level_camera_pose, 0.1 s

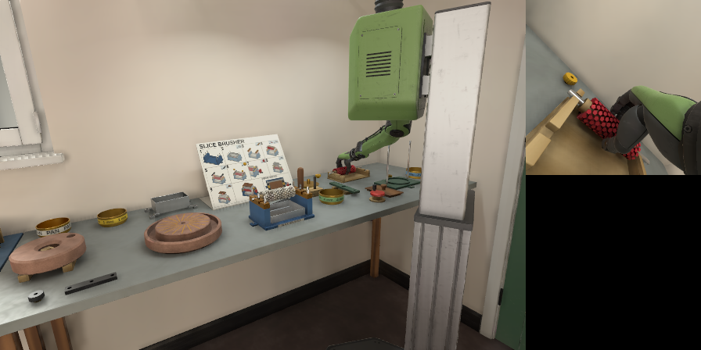R 424 399 1594, 6 89 45, -45 -38 81, 37, tips 15 18 125, 24 70 125, 6 71 126, -10 41 59. Base. Camera 438, -1 25 97, 100 5 0
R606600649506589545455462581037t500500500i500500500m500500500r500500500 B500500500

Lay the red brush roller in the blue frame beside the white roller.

R606598649506589545455462581023t502521496i499489497m500489497r500501497
